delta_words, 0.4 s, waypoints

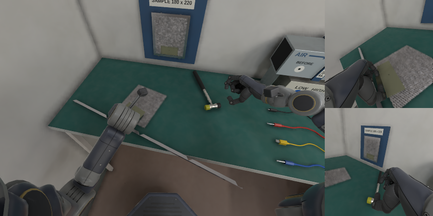R 248 421 388, -54 81 21, -6 -29 95, 17, tips 17 25 106, 17 69 108, 6 43 74, -10 40 67, -22 39 60. L -146 526 348, 20 95 25, 80 -1 -60, 15, tips 17 -26 107, 18 -66 108, 6 -45 62, -10 -43 56, -22 -42 51. Base. Head 1 53. Camera 561, 0 80 60, 100 0 0

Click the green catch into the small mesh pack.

R right 0 close 1t500500500i500500500m500500500r500501500l500500500 L left 12 down 19 away 3 ccw 9 close 15t500497498i501506498m500500500r500501500l500500500 B500500500 E501500
